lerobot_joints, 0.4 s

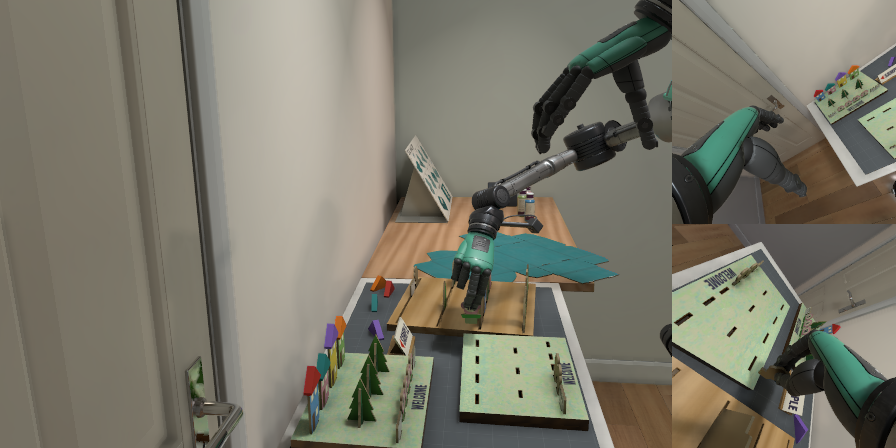R joints 61 41 -82 90 89 -41 -56, 490 -59 111, 26 2 -96, 2 100 3, 0, tips 15 38 124, 24 52 126, 7 53 126, -10 42 56, -22 42 51. L joints -4 79 51 116 86 -102 18, 348 430 506, 0 0 -100, -100 -1 0, 96, tips 15 12 123, 21 -106 124, 4 -106 125, -13 -107 122, -28 -104 102. Torso joints 386. Base. Camera 485 1252 621, 20 -95 -25, -98 -20 -4
{"right_j1.pos": 61.1, "right_j2.pos": 41.5, "right_j3.pos": -81.6, "right_j4.pos": 90.3, "right_j5.pos": 88.5, "right_j6.pos": -41.4, "right_j7.pos": -55.7, "right_grip.pos": 0, "right_thumb_x.pos": 15.0, "right_thumb_y.pos": 38.4, "right_thumb_z.pos": 124.3, "right_index_x.pos": 24.1, "right_index_y.pos": 52.4, "right_index_z.pos": 125.6, "right_middle_x.pos": 7.0, "right_middle_y.pos": 52.9, "right_middle_z.pos": 125.7, "right_ring_x.pos": -9.9, "right_ring_y.pos": 42.5, "right_ring_z.pos": 56.2, "right_little_x.pos": -21.6, "right_little_y.pos": 41.5, "right_little_z.pos": 50.7, "left_j1.pos": -3.6, "left_j2.pos": 79.4, "left_j3.pos": 51.4, "left_j4.pos": 115.5, "left_j5.pos": 86.4, "left_j6.pos": -101.8, "left_j7.pos": 17.7, "left_grip.pos": 100, "left_thumb_x.pos": 15.0, "left_thumb_y.pos": 12.0, "left_thumb_z.pos": 123.1, "left_index_x.pos": 21.1, "left_index_y.pos": -105.7, "left_index_z.pos": 124.2, "left_middle_x.pos": 4.0, "left_middle_y.pos": -106.2, "left_middle_z.pos": 125.3, "left_ring_x.pos": -12.5, "left_ring_y.pos": -106.9, "left_ring_z.pos": 121.5, "left_little_x.pos": -28.2, "left_little_y.pos": -104.4, "left_little_z.pos": 102.2, "t1.pos": 386.4, "forward.pos": 0.0, "left.pos": 0.0, "turn_left.pos": 0.0}

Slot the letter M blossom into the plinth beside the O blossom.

{"right_j1.pos": 59.7, "right_j2.pos": 35.9, "right_j3.pos": -78.6, "right_j4.pos": 86.3, "right_j5.pos": 102.6, "right_j6.pos": -56.8, "right_j7.pos": -85.6, "right_grip.pos": 0, "right_thumb_x.pos": 16.8, "right_thumb_y.pos": 52.0, "right_thumb_z.pos": 119.4, "right_index_x.pos": 22.1, "right_index_y.pos": 44.9, "right_index_z.pos": 123.0, "right_middle_x.pos": 6.0, "right_middle_y.pos": 46.0, "right_middle_z.pos": 122.5, "right_ring_x.pos": -10.0, "right_ring_y.pos": 42.7, "right_ring_z.pos": 56.0, "right_little_x.pos": -21.3, "right_little_y.pos": 41.5, "right_little_z.pos": 50.6, "left_j1.pos": -3.6, "left_j2.pos": 79.4, "left_j3.pos": 51.4, "left_j4.pos": 115.5, "left_j5.pos": 86.4, "left_j6.pos": -101.8, "left_j7.pos": 17.7, "left_grip.pos": 100, "left_thumb_x.pos": 15.0, "left_thumb_y.pos": 12.0, "left_thumb_z.pos": 123.1, "left_index_x.pos": 21.1, "left_index_y.pos": -105.7, "left_index_z.pos": 124.2, "left_middle_x.pos": 4.0, "left_middle_y.pos": -106.2, "left_middle_z.pos": 125.3, "left_ring_x.pos": -12.5, "left_ring_y.pos": -106.9, "left_ring_z.pos": 121.5, "left_little_x.pos": -28.2, "left_little_y.pos": -104.4, "left_little_z.pos": 102.2, "t1.pos": 386.4, "forward.pos": 0.0, "left.pos": 0.1, "turn_left.pos": 0.0}
